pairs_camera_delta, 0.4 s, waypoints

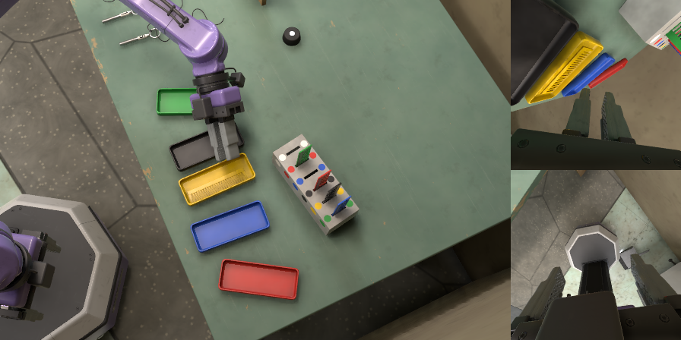R -333 172 871, -1 33 94, -14 93 -33, 94. L -55 -33 1087, 20 96 19, 72 -1 -69, 19. Camera 1098, 1 -33 -94

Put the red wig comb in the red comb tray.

R: position x=+0 y=+0 z=+0 | L: position x=+22 y=+9 z=-15 rotation rx=-8.2 ry=-15.4 rz=-23.3
